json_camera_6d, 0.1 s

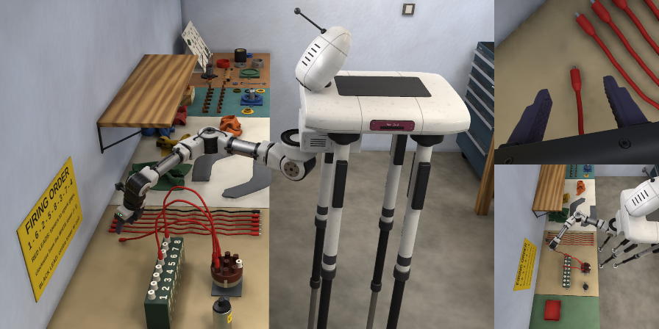R -450 226 1888, -36 70 62, 49 -42 76, 60. Base. Camera 1202, 0 -87 -49
{"arm": {"position": [-0.450, 0.226, 1.888], "rotation": [-0.794, -0.575, 0.197, 0.493, -0.419, 0.763], "gripper": 0.060}, "base": [0.000, 0.000, 0.000]}

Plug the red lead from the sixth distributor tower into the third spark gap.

{"arm": {"position": [-0.467, 0.244, 1.906], "rotation": [-0.781, -0.593, 0.195, 0.508, -0.420, 0.752], "gripper": 0.036}, "base": [0.000, 0.000, 0.000]}
